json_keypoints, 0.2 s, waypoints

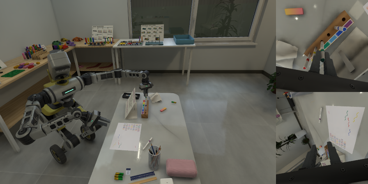R 522 -14 219, 50 64 -58, -50 -33 -80, 29. L 486 523 163, 1 -1 -100, -49 -87 0, 10. Base. Camera 1208 -556 919, -53 70 -49, 81 58 -4
{"right": {"points": [462.3, -91.6, 288.6, 534.5, -6.2, 238.8, 510.3, -22.4, 199.8]}, "left": {"points": [485.3, 523.5, 282.9, 479.0, 509.5, 163.0, 493.9, 536.0, 162.9]}, "base": [0.0, 0.0, 0.000]}

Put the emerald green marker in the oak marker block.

{"right": {"points": [462.5, -91.8, 288.5, 534.5, -6.1, 238.8, 510.3, -22.3, 199.7]}, "left": {"points": [485.4, 523.4, 277.9, 481.5, 513.7, 158.0, 491.5, 531.5, 157.9]}}
